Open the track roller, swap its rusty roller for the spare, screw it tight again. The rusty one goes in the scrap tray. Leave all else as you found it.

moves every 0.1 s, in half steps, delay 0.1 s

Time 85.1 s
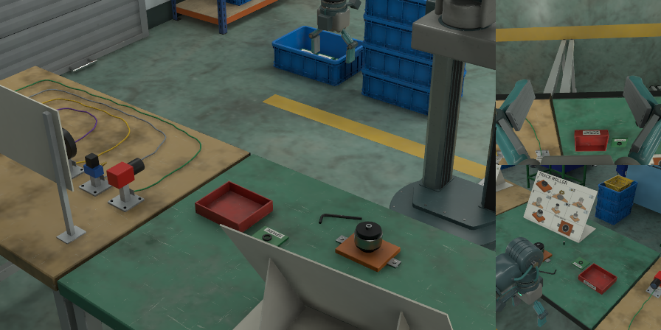C531 R546709718500600500577500436096e564659735

hold
B504500500
B514500500
B527500500
B540500500
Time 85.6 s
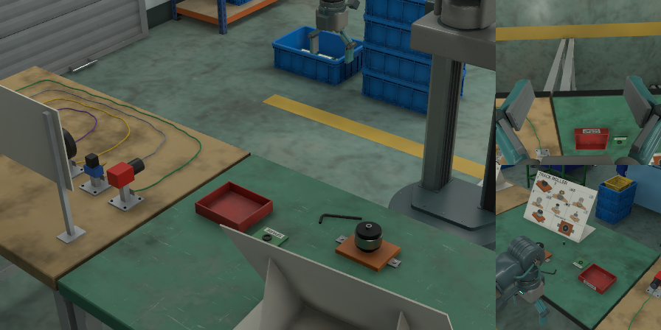C531 R543709714500600500577500436096e560659730

B551499500
B558499500
B562500499
B563500499
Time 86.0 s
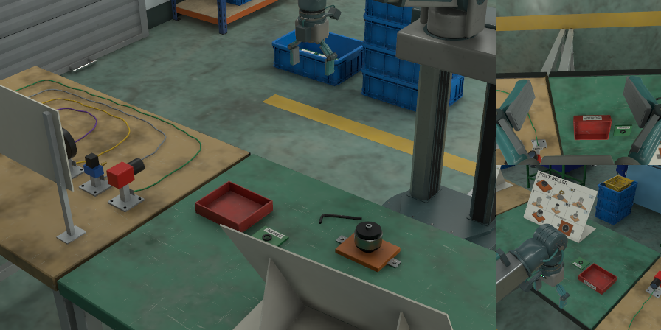C531 R527709696500600500577500436096e545659712

B561499500
B556499500
B548500500
B537500500
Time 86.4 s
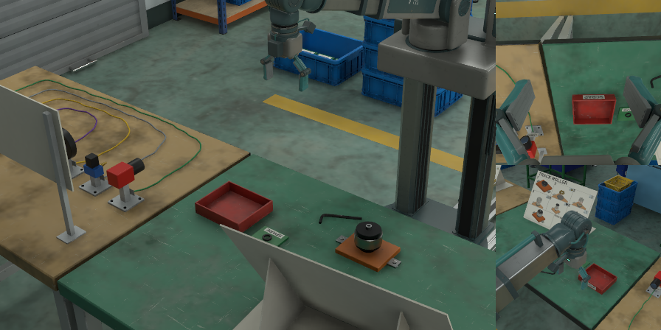C531 R511709677500600500577500436096e529659694

B524500500
hold
hold
hold
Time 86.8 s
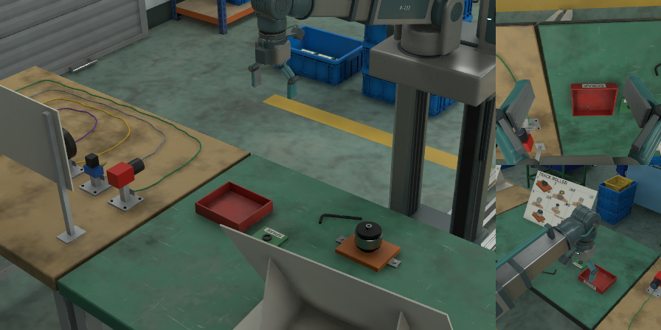C531 R507709673500600500577500436096e525659689

hold
hold
hold
hold
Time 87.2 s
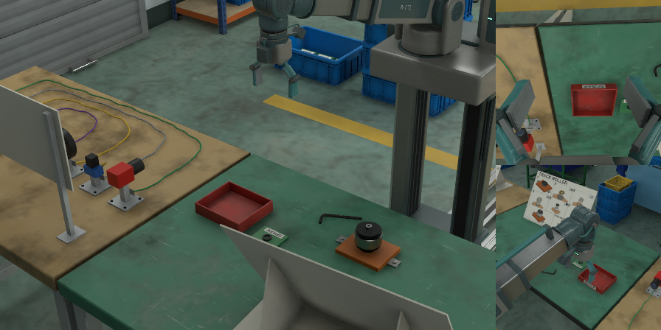C531 R508709673500600500577500436096e525659689

R509506483500514500460
R518510461500530500460
R534518430500552500460
R544524406500568500460
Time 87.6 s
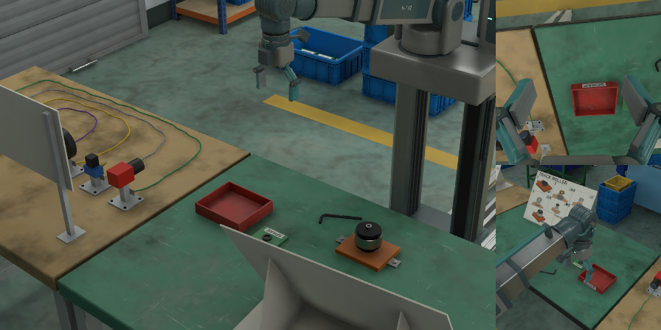C531 R510710668500600500567500426082e527660685

R555532387500584500460
R560534375500592500460
R564536370500600500472
R564536368500602500500
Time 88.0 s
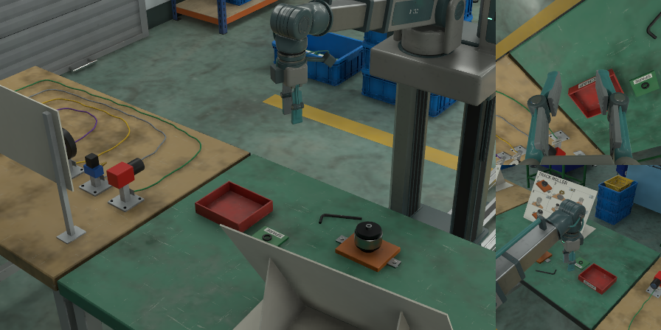C531 R519716648500600501523501403026e534665667

R566536368500604500500
R566536368500604500500
R564536368500606500500
R564534368498606500500
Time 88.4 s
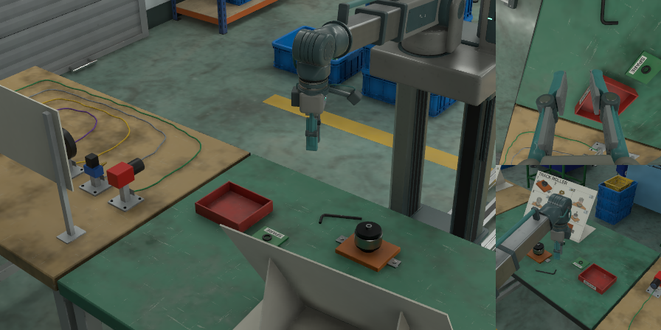C531 R530722626500600502464501407026e543670646

R564536366498608500500
R566534366498608500500
R566536368500608500500
R564536370498608502500
